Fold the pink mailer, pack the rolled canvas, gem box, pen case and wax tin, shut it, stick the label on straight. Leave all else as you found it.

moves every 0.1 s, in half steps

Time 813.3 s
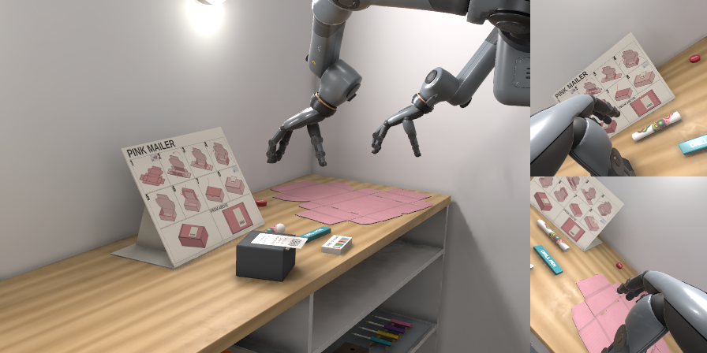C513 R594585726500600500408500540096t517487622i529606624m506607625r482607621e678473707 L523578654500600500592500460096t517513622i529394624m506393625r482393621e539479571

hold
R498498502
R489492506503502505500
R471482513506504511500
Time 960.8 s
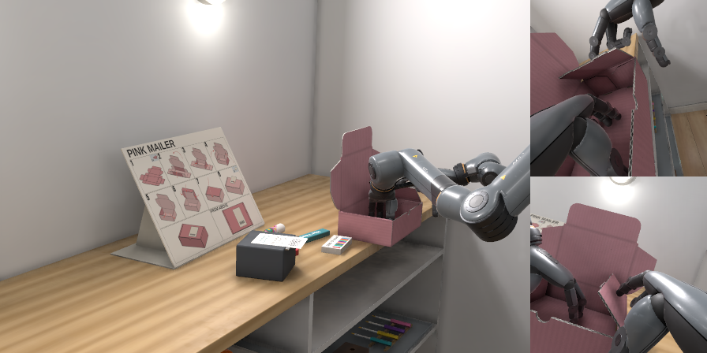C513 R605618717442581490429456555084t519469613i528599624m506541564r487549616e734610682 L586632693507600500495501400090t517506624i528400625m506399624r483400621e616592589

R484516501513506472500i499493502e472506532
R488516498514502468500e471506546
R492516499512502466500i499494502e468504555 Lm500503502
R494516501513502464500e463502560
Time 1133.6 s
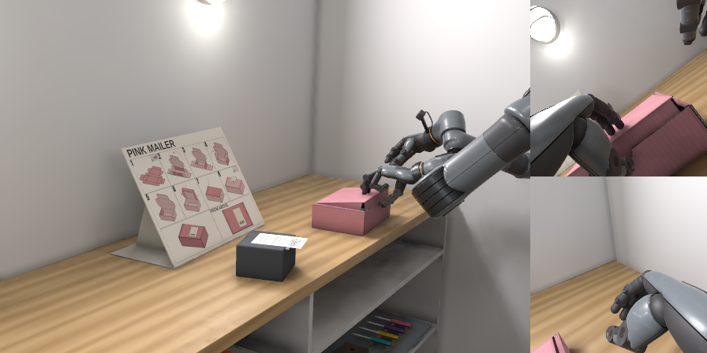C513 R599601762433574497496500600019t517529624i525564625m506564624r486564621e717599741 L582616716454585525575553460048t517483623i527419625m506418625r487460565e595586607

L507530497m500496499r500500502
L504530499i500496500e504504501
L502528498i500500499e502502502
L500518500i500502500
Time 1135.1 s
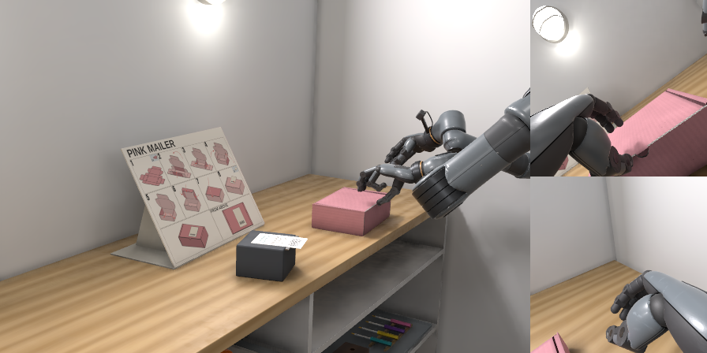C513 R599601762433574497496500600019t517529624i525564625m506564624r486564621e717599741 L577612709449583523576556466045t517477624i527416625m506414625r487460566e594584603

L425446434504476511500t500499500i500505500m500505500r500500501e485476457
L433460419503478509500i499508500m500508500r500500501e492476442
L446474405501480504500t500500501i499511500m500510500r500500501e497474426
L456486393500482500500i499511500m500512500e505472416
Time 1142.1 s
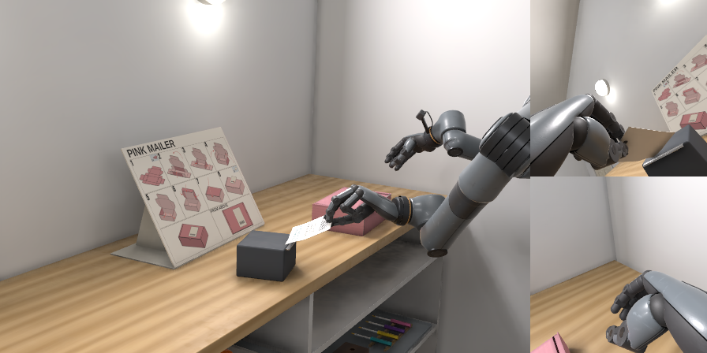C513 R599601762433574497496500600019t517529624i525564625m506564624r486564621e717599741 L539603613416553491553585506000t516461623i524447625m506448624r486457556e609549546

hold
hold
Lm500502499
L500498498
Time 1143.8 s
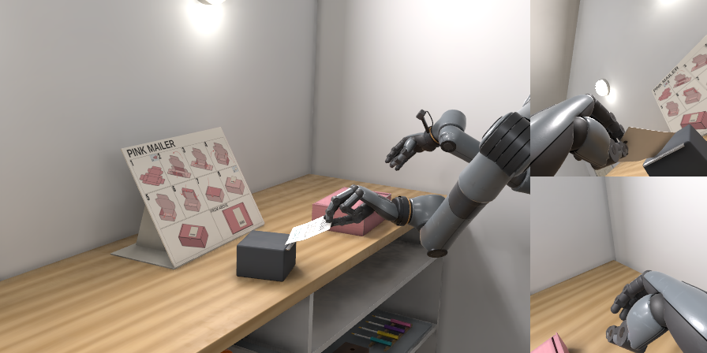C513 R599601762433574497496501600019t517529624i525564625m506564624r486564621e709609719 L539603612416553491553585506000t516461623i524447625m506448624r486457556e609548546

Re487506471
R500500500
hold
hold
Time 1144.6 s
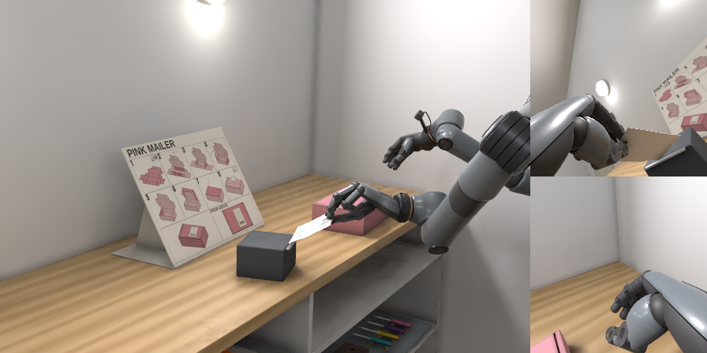C513 R596601762437578494486497599022t516527624i525566625m506566624r486566621e707609719 L541600613416553491553585506000t516461623i524448624m506447625r486457556e609547546

R459496503519452475500 L525464563500504502500e485520514
R459496503518452477500 L527478586500506502500
R457496500518452477500 L528488603500506502500
R458496498519452475500 L531494611500508502500
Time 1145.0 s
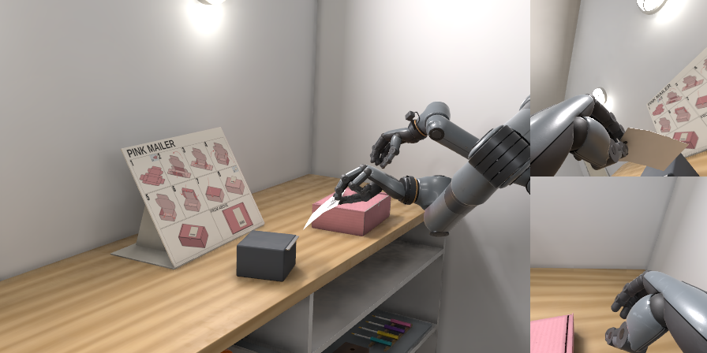C513 R588601762456589487451489587024t516526624i525567625m506567625r486567621e701603733 L546594631415552494552585504000t516461623i524448624m506447625r486457556e606558551

R458496498519452475500 L532494614499508504500e472586568
R457496500518452477500 L534494614501508504500e472576578
R457496500518452477500 L532494616502510502500e477570585
R460496497519452475500 L532496614500510502500e479562592
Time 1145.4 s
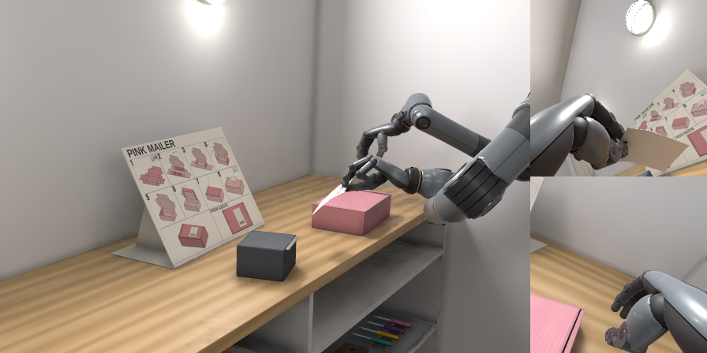C513 R579600762479597488422490561024t516526624i525567625m506567625r486567621e692594745 L554593656414550499550586501000t516461623i524448624m506447625r486457556e600576568

R465496494519452475500 L532496614500508502500e483554596
R469496492518452477500 L532494614502508502500e499554597
R473494491516452480500 L532494614502510502500e511554597
R478494488511450484500 L535494612500510502500e509540597
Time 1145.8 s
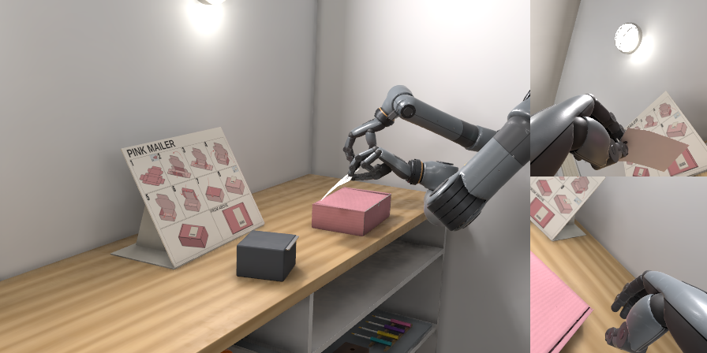C513 R573600761499600498404499528024t516526624i525567625m506567625r486567621e682583752 L560591681413549504549587498000t516461623i524448624m506447625r486457556e599588590

R482494485506446487500 L535494612500510502500e506524601
R487492481504444489500 L539498611501508504500
R491490480502444488500 L548506608501504508500e537528602
R494490479502444488500 L556510606500502510500
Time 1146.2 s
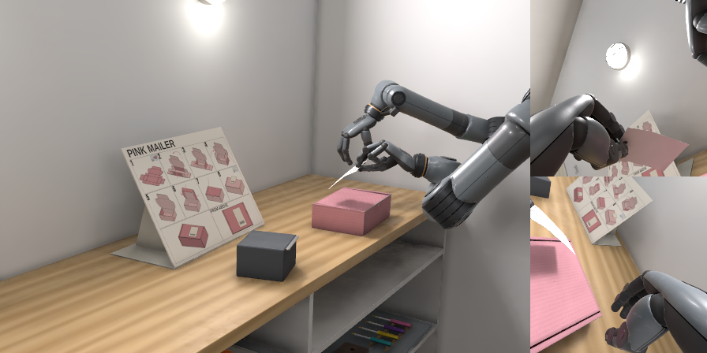C513 R570598757508600503401509487024t516526624i525567625m506567625r486567621e675576754 L569591706411545508545589496000t516461623i524448624m506447625r486457556e603594613

R496490477502444490500 L561514602502502511500
R496490477500444490500 L550510582503502509500
R496490477500444488500 L525504539
R496492479502456490500 L505502507
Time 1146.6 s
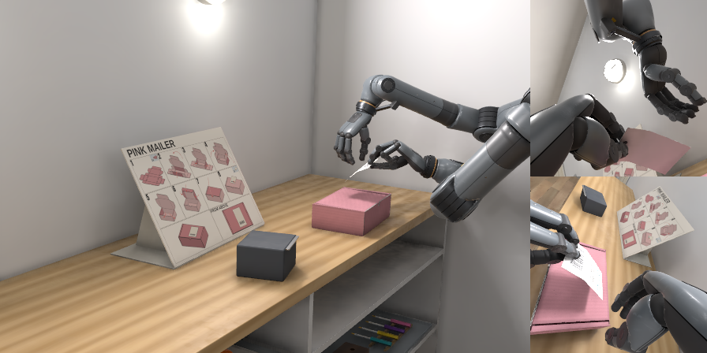C513 R570596753514599509416516448024t516526624i525567625m506567625r486567621e667568754 L579593723408539508539592496000t516461623i524448624m506447625r486457556e611595630

R496496487501478496500
R501498494500494500500
hold
hold
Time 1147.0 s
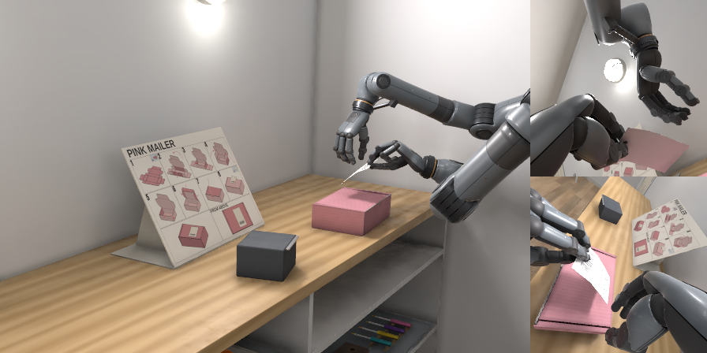C513 R570595751514598511422518440024t516526624i525567625m506567625r486567621e665567753 L579593722409540509540592496000t516461623i524448624m506447625r486457556e611595630

R500500502
hold
L496500497
hold
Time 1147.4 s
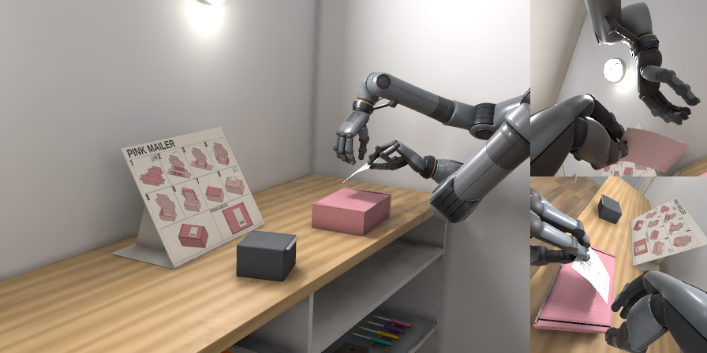C513 R569595751514598511422518440024t516526624i525567625m506567625r486567621e665567753 L579593722409540509540592496000t516461623i524448624m506447625r486457556e611595630

hold
R500500500 L494514509488494508500t500495498m500503498
L489528518477488514500
L488528520475488514500
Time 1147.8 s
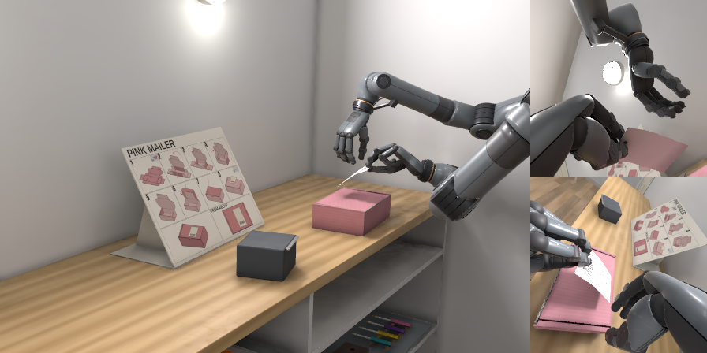C513 R570595751514598511422518440024t516526624i525567625m506567625r486567621e665567753 L578595723407537504536593492000t516461623i524448624m506448624r486457556e612594633

L491522515480492509500
L495512507489496504500
hold
hold
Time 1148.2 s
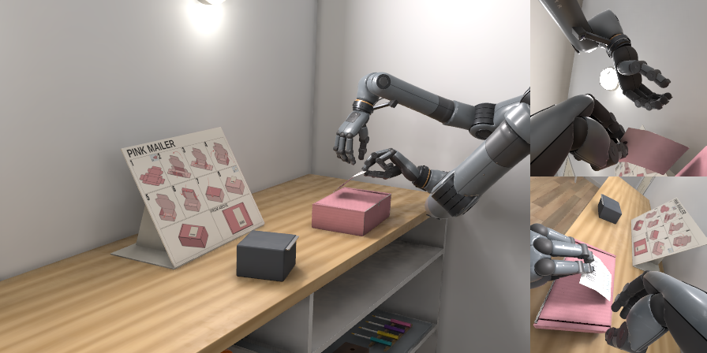C513 R570595751514598511422518440024t516526624i525567625m506567625r486567621e665567753 L576599726405531494531593483000t516461623i524448624m506448624r486457556e613593637

hold
hold
hold
Li500503499m500501500
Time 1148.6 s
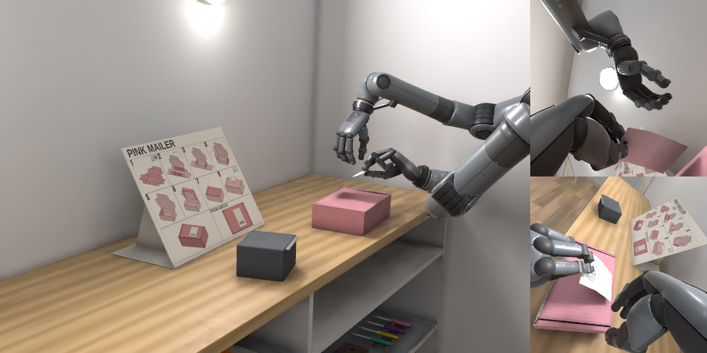C513 R569595751514598510422518440024t516526624i525567625m506567625r486567621e665567753 L576599726405531495531593483000t516461623i524448624m506448624r486457556e613593637

hold
L502500500
hold
hold
hold
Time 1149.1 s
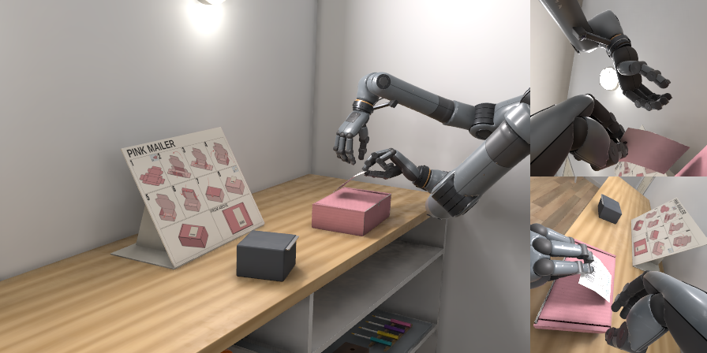C513 R569595751514598511422518440024t516526624i525567625m506567625r486567621e665567753 L576599726405531495531593483000t516461623i524448624m506447625r486457556e613593637

R490506488 L498506498500502500500
R480514478 L498510498500504498500
R476518473 L496510497
R476518473 L498506498
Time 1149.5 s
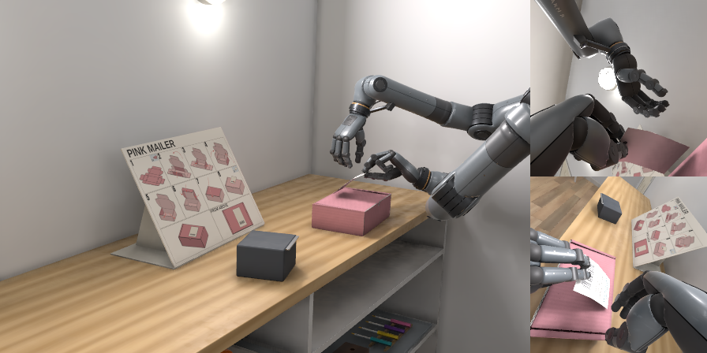C513 R567597749514598511422518440024t516526624i525567625m506567625r486567621e662567751 L576600726405532496532593482000t516461623i524448624m506447625r486457556e613593636

R478516474 L500510500
R478516476 L502514500
R478516476 L502516498
R478516476 L505516495
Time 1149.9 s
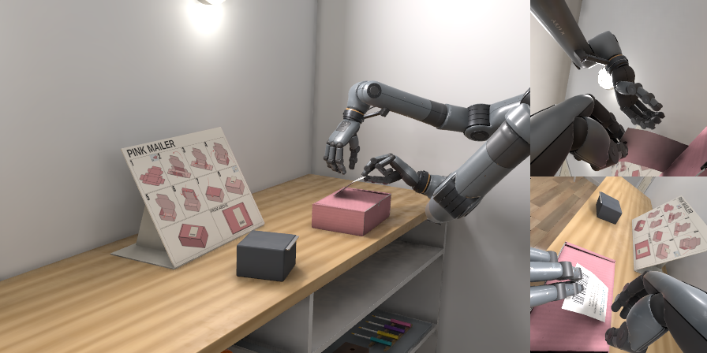C513 R561602742514598511422518440024t516526624i525567625m506567625r486567621e658567747 L576603726405532496532593482000t516461623i524448624m506447625r486457556e614594636

R486510485 L507518495
L509518496
L509518497
R502502498 L509518497
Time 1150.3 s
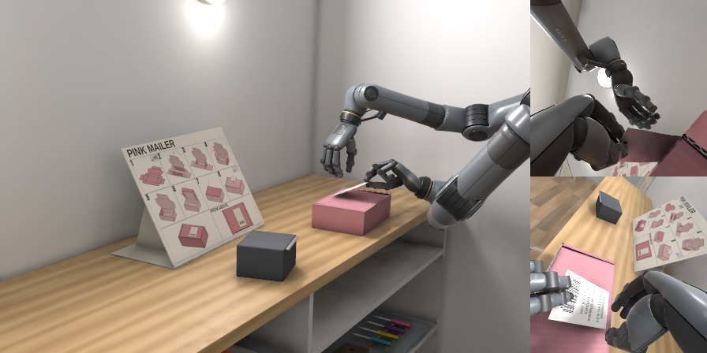C513 R559603740514598511422518440024t516526624i525567625m506567625r486567621e657567746 L578607725405532496532593482000t516461623i524448624m506447625r486457556e616595636

R501514494 L507518495
R502526488 L507516495
R502532486 L503510496
R502532488
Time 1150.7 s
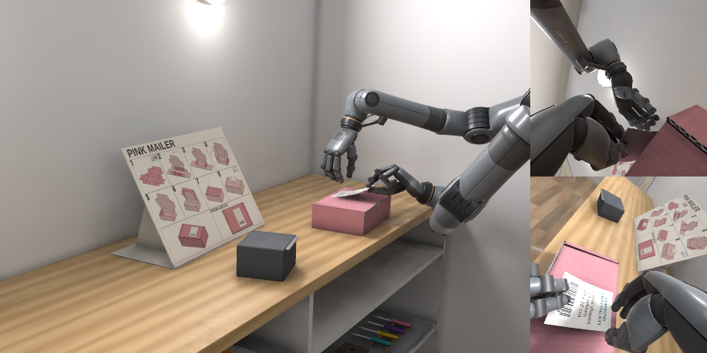C513 R560607739514598511422518440024t516526624i525567625m506567625r486567621e658569745 L579610724405532496532593482000t516461623i524448624m506447625r486457556e617596636

R503528492 L500500500
R503524494
R503522494
R503520496
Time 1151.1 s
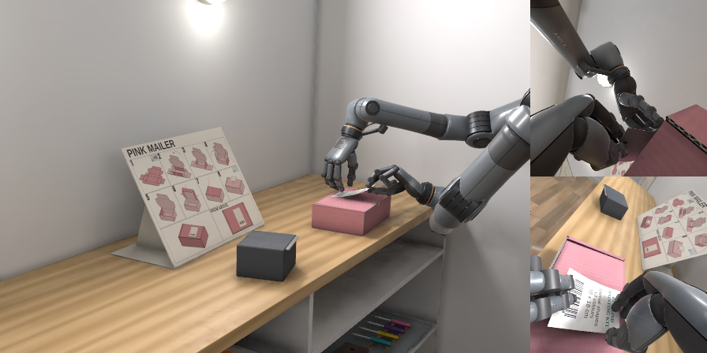C513 R560613737514598511422518440024t516526624i525567625m506567625r486567621e659572744 L579610724405532496532593482000t516461623i524448624m506447625r486457556e617596635

R500512498
R500504500 Lm500503499
hold
hold
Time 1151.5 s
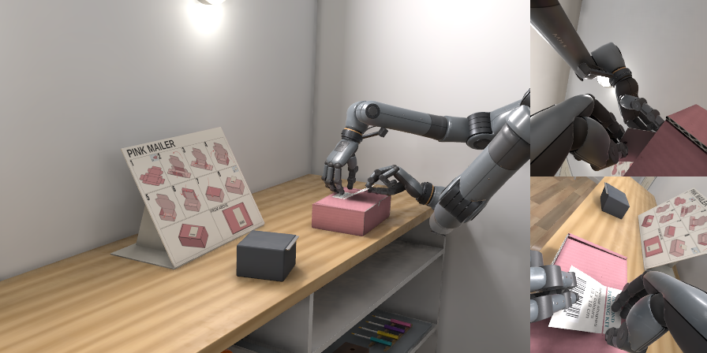C513 R560615737514598511422518440024t516526624i525567625m506567625r486567621e659572744 L579610724405532496532593482000t516461623i524448624m506447625r486457556e617596635

hold
hold
R502498500
hold
R502498500
